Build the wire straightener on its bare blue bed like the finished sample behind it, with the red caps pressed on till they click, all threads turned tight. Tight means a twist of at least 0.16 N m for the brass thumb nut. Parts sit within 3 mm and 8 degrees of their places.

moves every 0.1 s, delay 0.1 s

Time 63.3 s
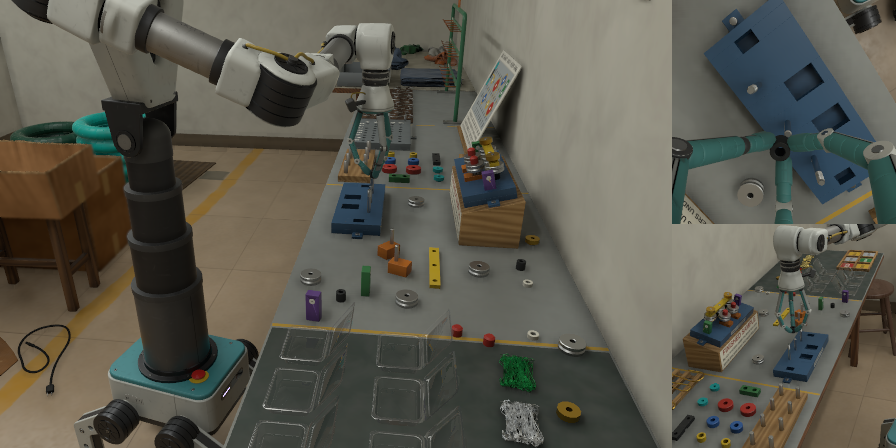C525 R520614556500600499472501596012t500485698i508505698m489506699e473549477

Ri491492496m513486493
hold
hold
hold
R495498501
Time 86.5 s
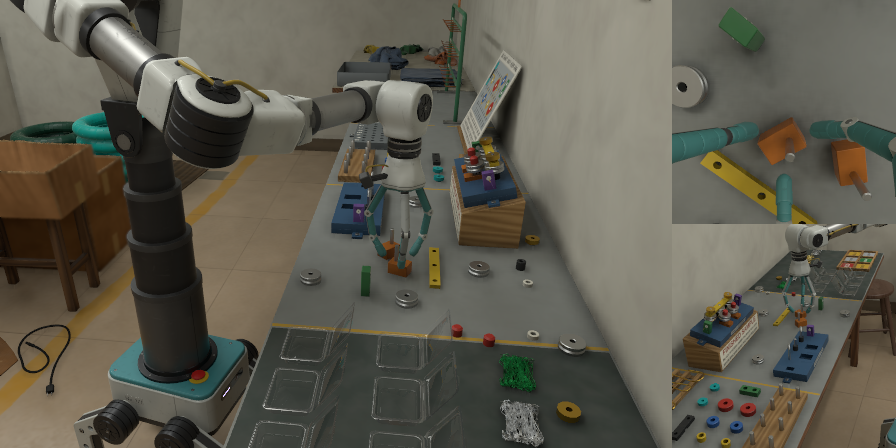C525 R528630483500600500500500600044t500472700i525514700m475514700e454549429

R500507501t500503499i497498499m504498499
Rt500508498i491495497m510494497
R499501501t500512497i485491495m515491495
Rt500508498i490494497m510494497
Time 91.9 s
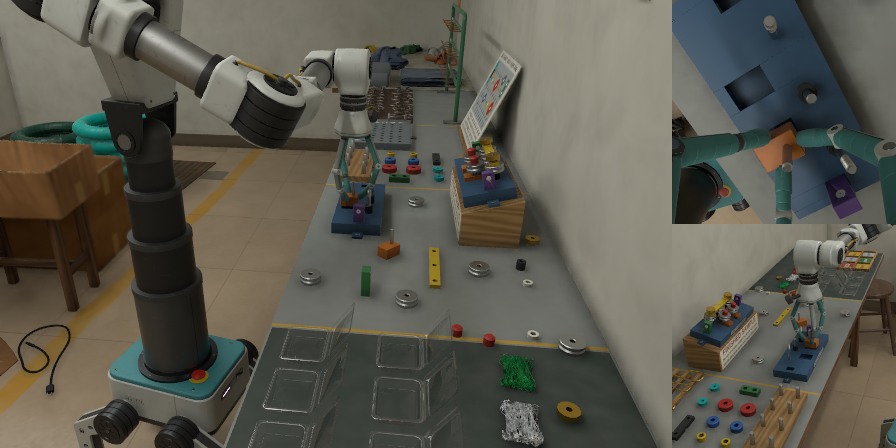C525 R508624550499600500537500407027t500480698i516510698m482510699e469554467

R500504501
R499505501t499513496i487491495m519488493
R499507501
R500509501
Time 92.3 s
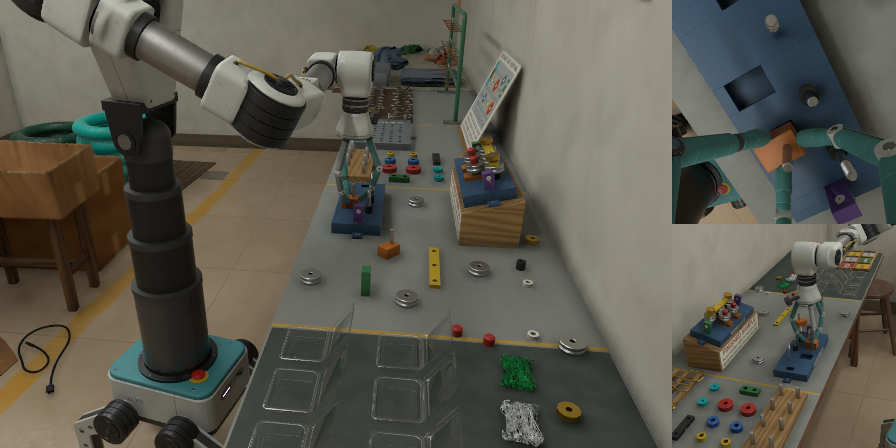C525 R508626550498600500539501408027t500480698i517510698m482510699e469555467

R499510501
R499507501
R499503501
hold
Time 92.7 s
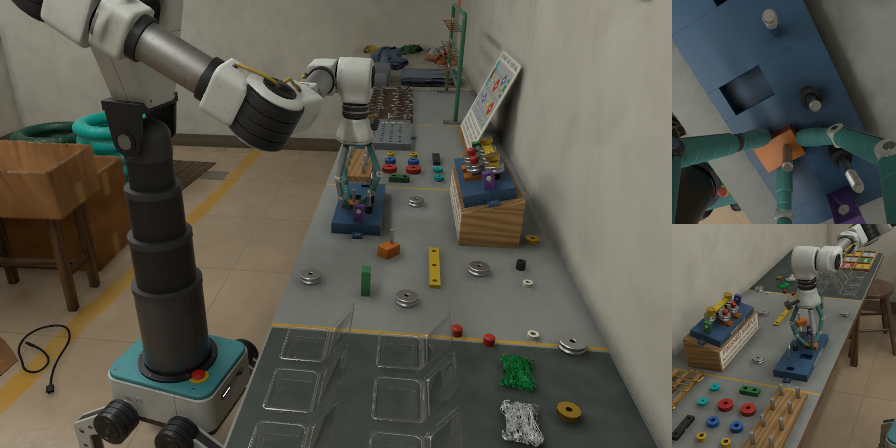C525 R508629550498600500539501408027t500480698i517509698m482510699e468556468

hold
Rt500507498i493496498m509493497
R500497501t500499500i500500501m500500501
R500489501i501500500m499500500
R499479501t500499500i501501500m499501500e506489498
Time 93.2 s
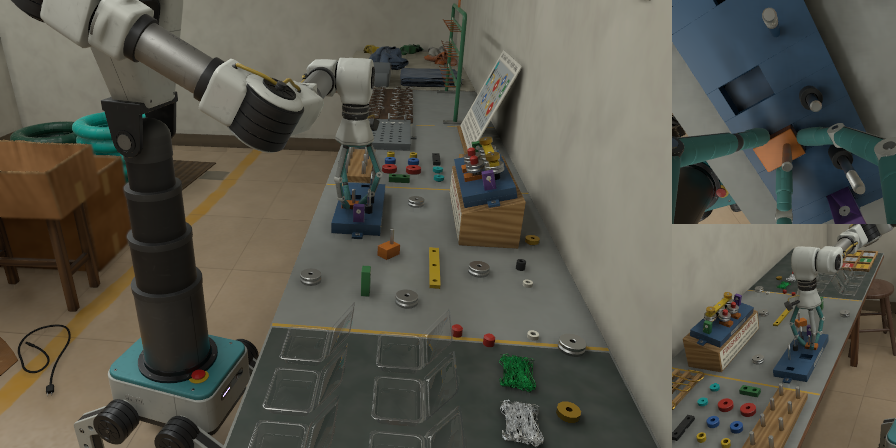C525 R508629550498600500539501408030t500478699i518510699m481511700e468556468

R499467499t500498500i502501499m499501499
R498460497t500493500i506504500m494503500
R497460493499499500500t500488500i511507500m489506500
R495464488499498500500t500490501i511506501m490506501
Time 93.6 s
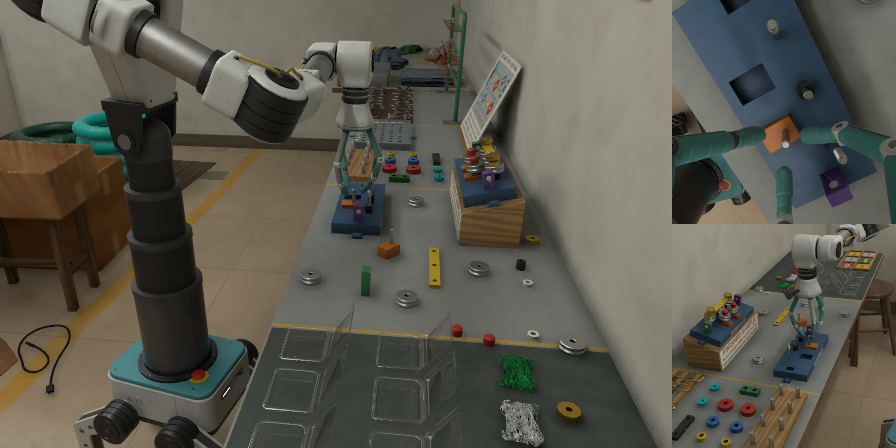C525 R508617549498600500539501408045t500470699i524514699m475515699e471551465

R494472482499497500500t500494501
R493479476500496500500
R491488471500495500500i501501500m499500500
R489495467500494500500e492496466
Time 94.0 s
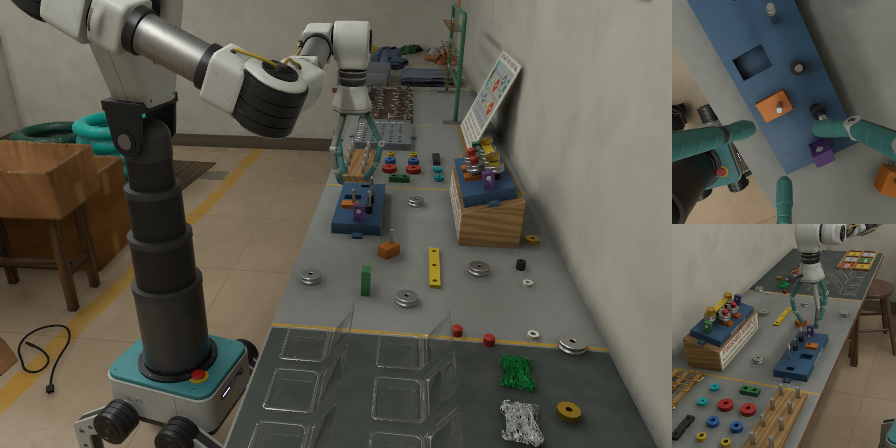C525 R505609541499600500543500410059t500464700i531518699m469518700e470548458

R487503462500492500500
R486509456500490500500
R485514449500487500500
R483517444500486500500
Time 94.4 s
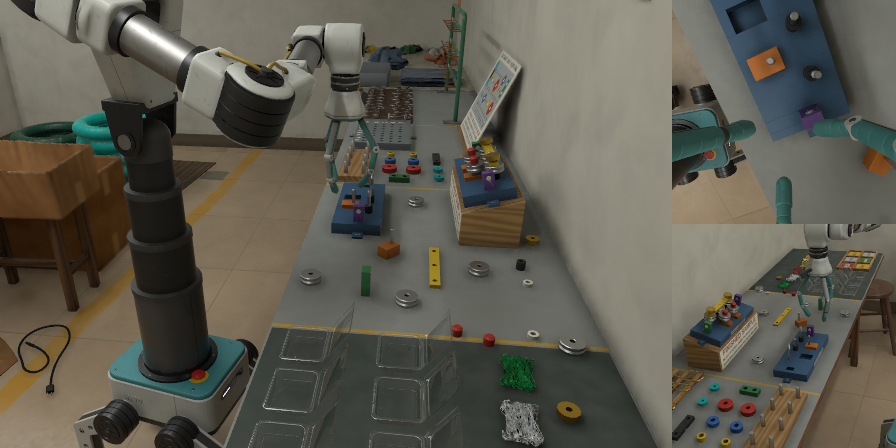C525 R501611527499600500553501415059t500464700i532518699m469518700e464548444

R482519441500484500500
R481519440500484500500e465496446
R482519440500483500500
R482519440499484500500
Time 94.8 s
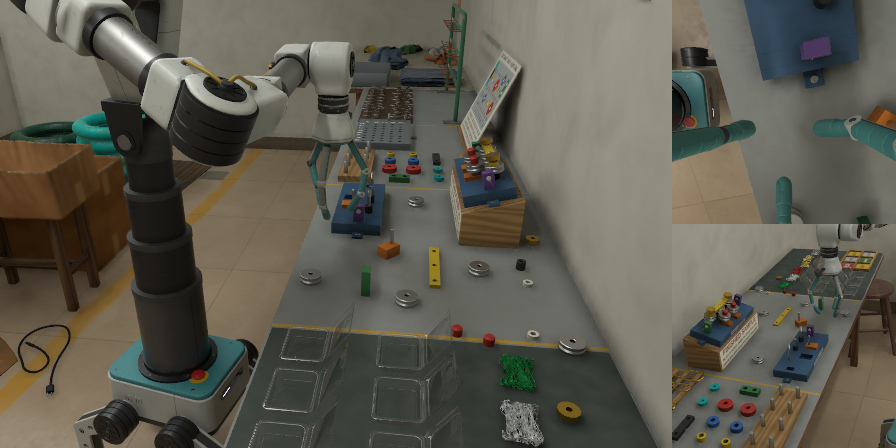C525 R494618507499600500568501427059t500464700i532518699m469518700e452548425

R482519441499485500500
R481520441499486500500
R483520444500488500500
R484520449500490500500e458491466
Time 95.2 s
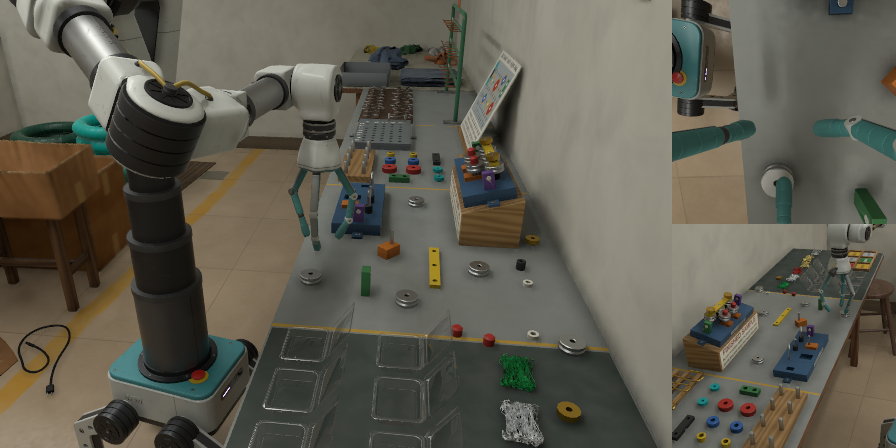C525 R488625486500600500579500439059t500464700i532518699m469518700e437546411

R488519462e469493477
R492516476499496500500
R496510490
hold
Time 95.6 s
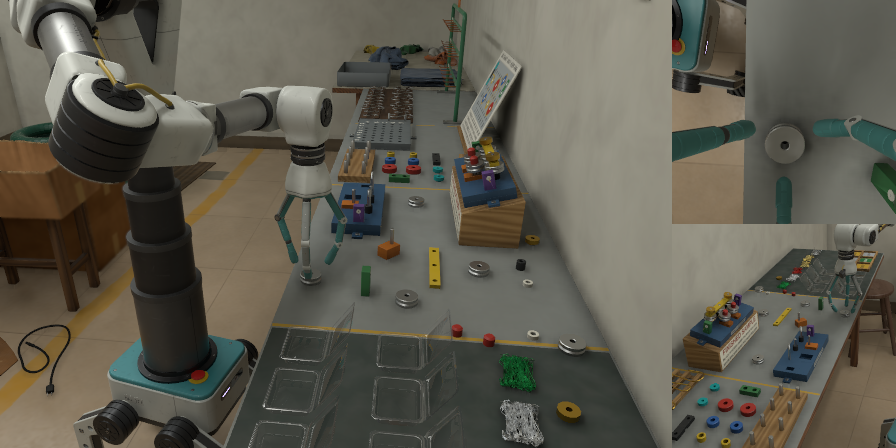C525 R485631476500600500583500444059t500464700i532518699m469518700e429545405

R500501500500500500500
hold
hold
hold
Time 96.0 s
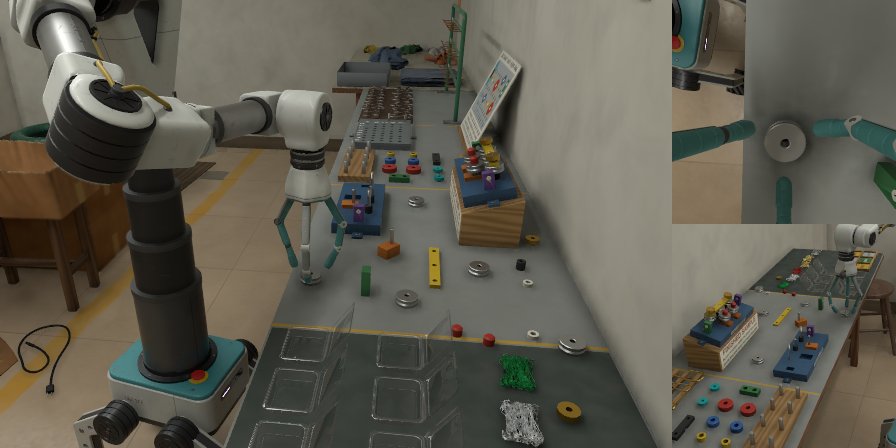C525 R485631476500600500583500444059t500464700i532518699m469518700e429545405

R500505502t500505500i496498500m505497500
R500511502
R500513502t500505500i496498500m505497500
R500509502t500505500i496497500m505497500
Rt500505500i496497500m505497500
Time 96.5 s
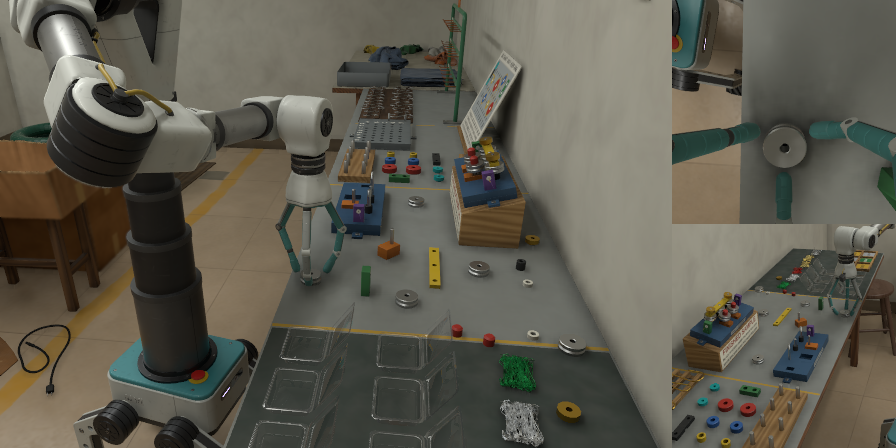C525 R485635476499600500583501444048t500470700i527516699m474515700e429547406

R500501501t500505500i496497500m505497500
Rt500505500i496498500m501499500
Rt500505500i496498500
Rt500500499i496498500
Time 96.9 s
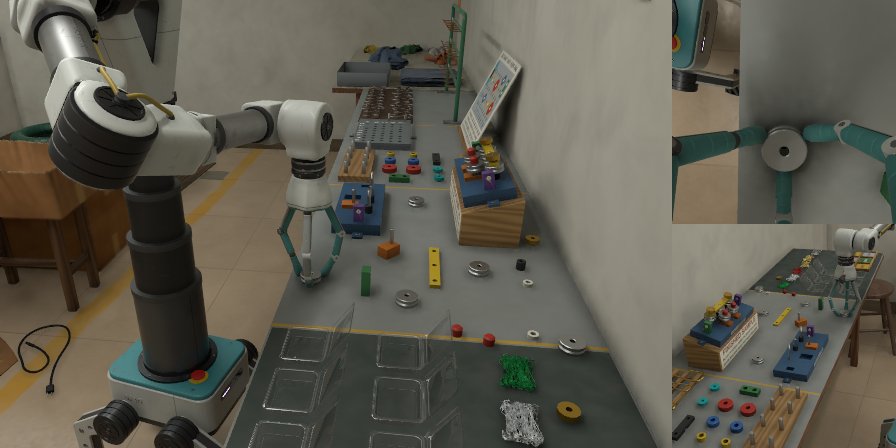C525 R485636476500600500583500444038t500476700i523513700m478513700e428547406

Rt500507498i492495498m511494497
Rt500513496i485491495m519489494
Rt500514496i483490494m520489493
Ri483491494
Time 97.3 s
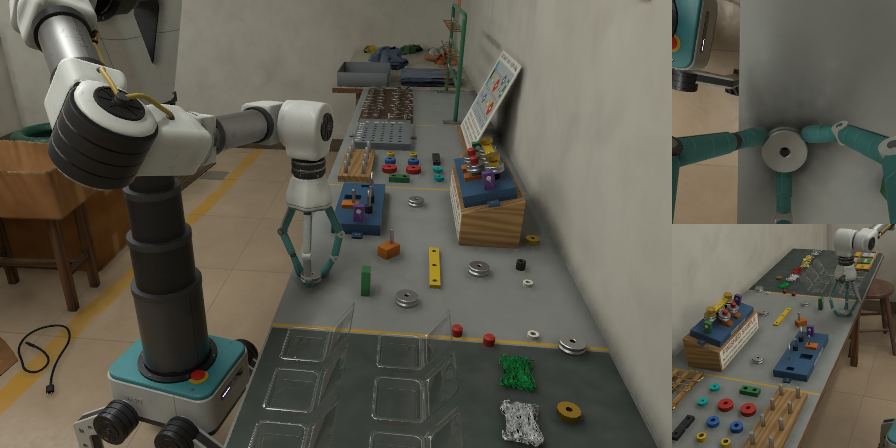C525 R485636476500600500583500444034t500477699i521512700m479512700e428547406

Rt500513496i482491494
Rm519489493
Rt500514496i481491493m520488493
R501497505i480490493
R505494512m521487492
R510489523500499500500t500515496i479490493m522487492
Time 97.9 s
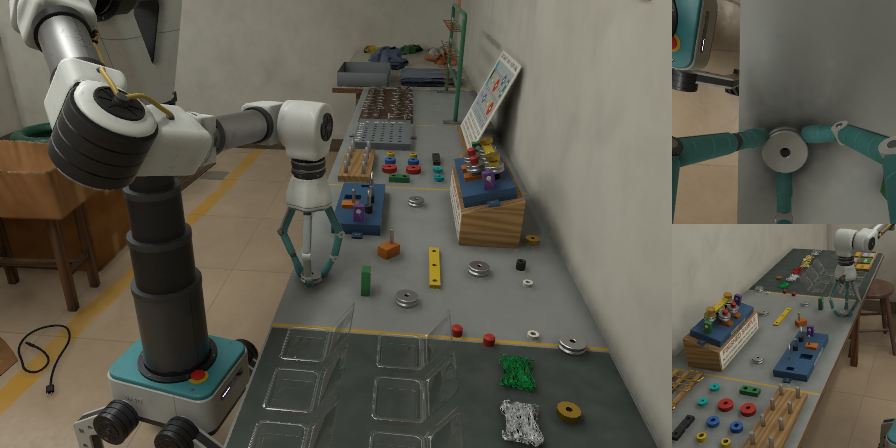C525 R485636476500600500583500444034t500478699i521512699m479512700e429547407

R516484536500498500500
R520479546500497500500i478490492m523487491e537500526
R523476553500496500500t500516495i477489491m525486490e542498532
R524475555500496500500t500518495i475488491m526485490e544497537
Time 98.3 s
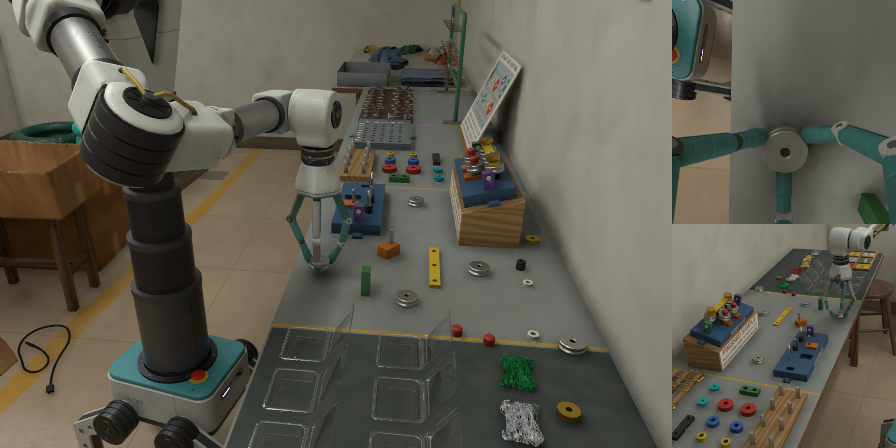C525 R491631488499600500584501446034t500478699i521512699m479512700e441548415

R524475557500495500500e542496539
R524475556500495500500e540495541
R525475556500494499500m526486490e539493543
R524475556501495499500e536492545
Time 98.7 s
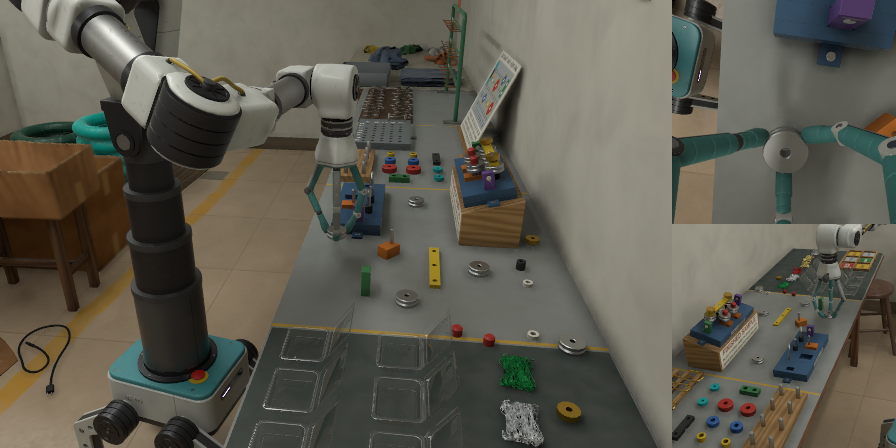C525 R500623506499600500587501451033t500479699i521512699m479512700e456546429

R525475557501495499500e534490546
R525475557501495500500
R525476557500495500500
R523481553500496500500
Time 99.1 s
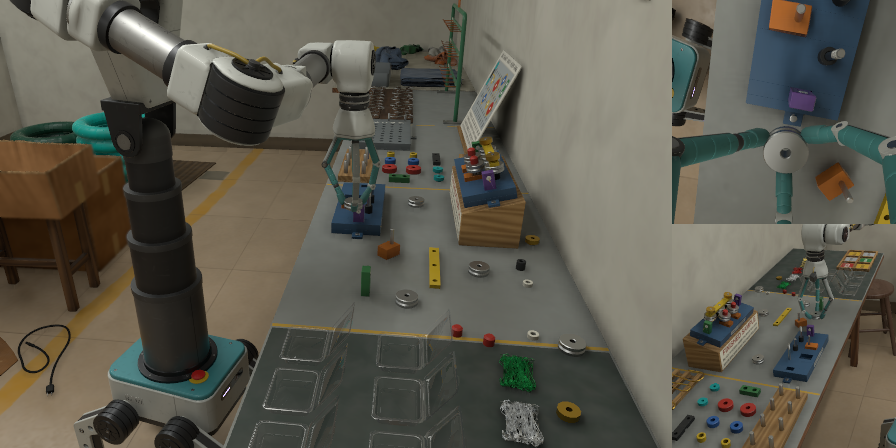C525 R509615525499600501590501456033t500479699i521512699m479512700e468543445

R520486547
R515495535
R509503523501499499500
R504507511
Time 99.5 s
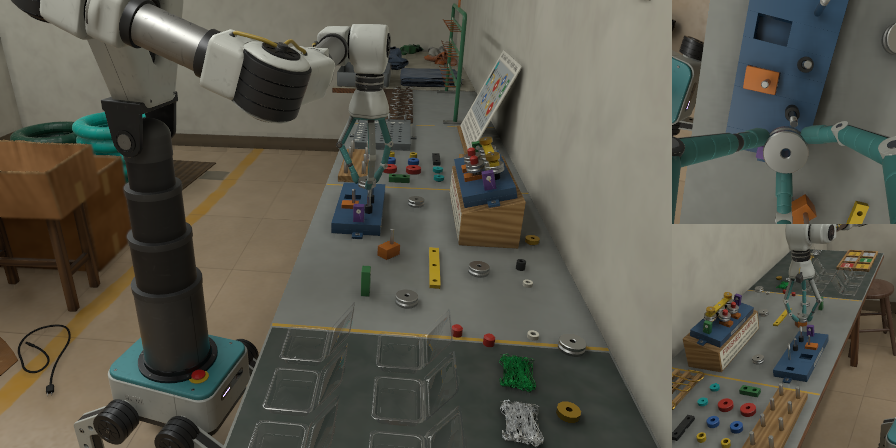C525 R516611539499600501591501459033t500479699i521512699m479512700e473541459

hold
R500502501t500517495i474489490
R499500501
hold
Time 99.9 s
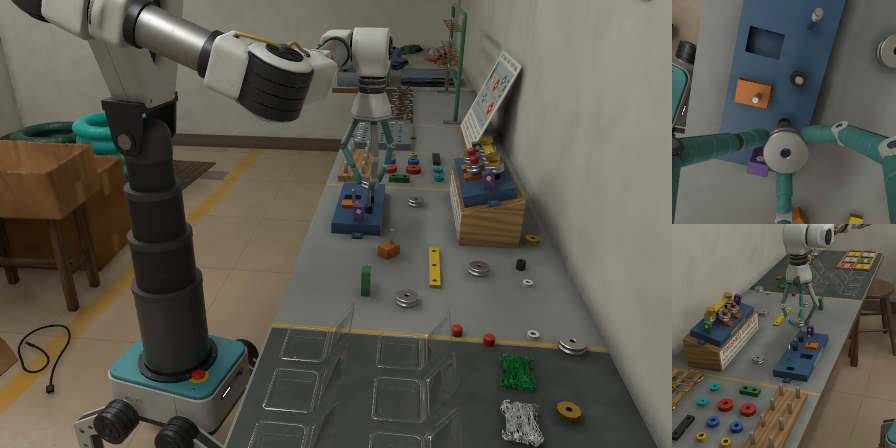C525 R517613541500600501591501459033t500479699i521512699m479512700e473542459

hold
R499500501499500500500
R499501502
R499502502
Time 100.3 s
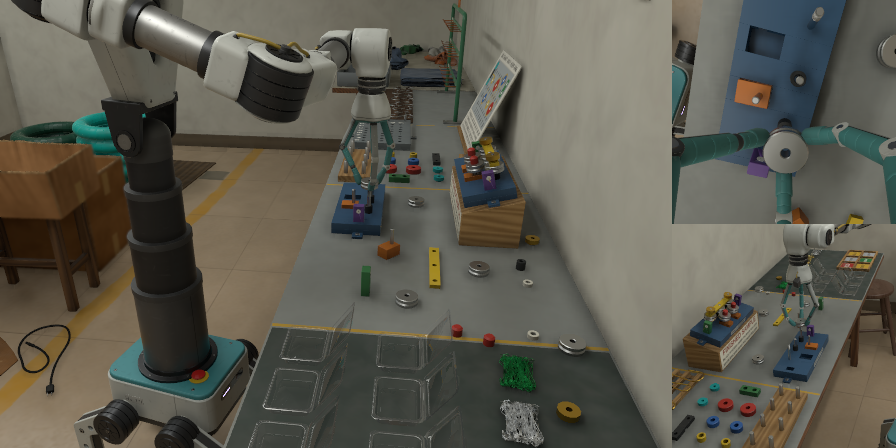C525 R517613541500600501591501459033t500479699i520513699m479512700e473542459

R499504502
R500506501
R500509501
R499515501
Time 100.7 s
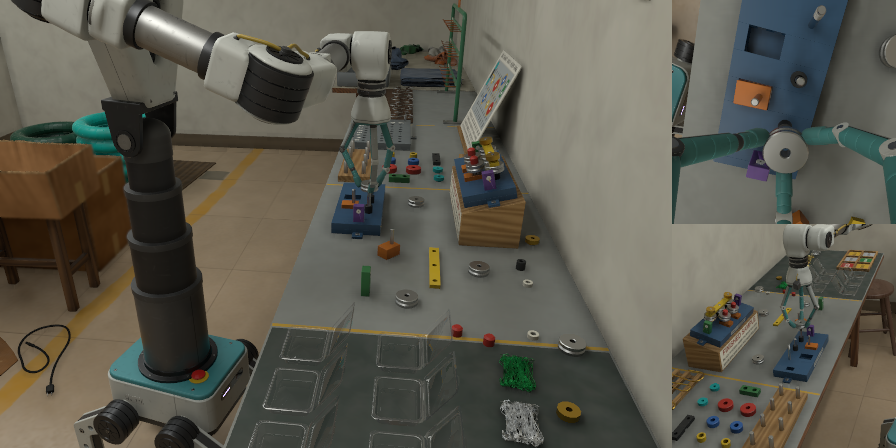C525 R517616541500600501591501459033t500479699i520513699m479512700e473543460

R499522501t500516495i475487490m527486490
R499524501e497509503
R499521501e498507503
R499513501
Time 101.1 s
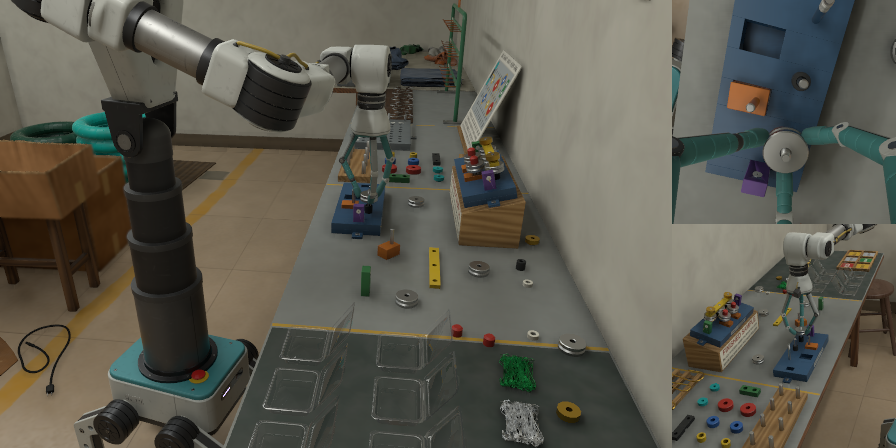C525 R517623541499600501591501459033t500479699i520513699m479512700e472546461

hold
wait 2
Rt500508498i487493496m514493496
R500498501t500499500i500500501m500500501
R500491499i500501500m499500500
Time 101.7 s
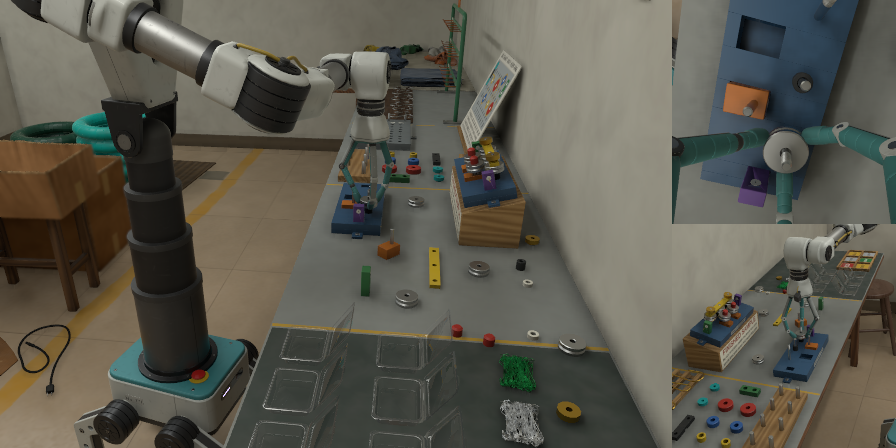C525 R517625541500600501591501459035t500478699i521513699m479513700e472547461

R499483496t500499500i501501500m499500500
R499478486500501500500t500498500i501501499m499501499
R497479473499502500500t500498500i502501500m498502500
R497484457499504501500t500495500i503502500m495502500
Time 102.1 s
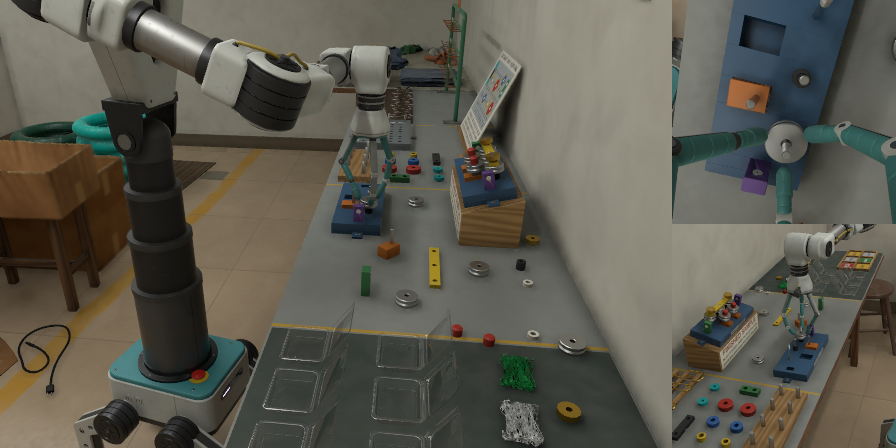C525 R516620538500600501591500459039t500475699i523514699m477514700e471544456

R496489444500505501500t500495500i503501500e485493452
R496494435500507500500e479494445
R495497431500507500500t500498501e475494444
R494499430499508500500i501500500e472495446
